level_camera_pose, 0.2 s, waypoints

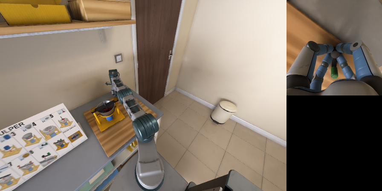R -265 666 770, -2 100 6, 80 -2 60, 19, tips 0 -16 158, 19 0 157, 0 22 157, -18 0 158. Base. Camera 701, 0 66 75, 100 0 0
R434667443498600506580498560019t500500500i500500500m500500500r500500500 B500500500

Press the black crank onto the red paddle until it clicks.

R434662441498600506579498561004t500507497i491500496m500489495r511500495
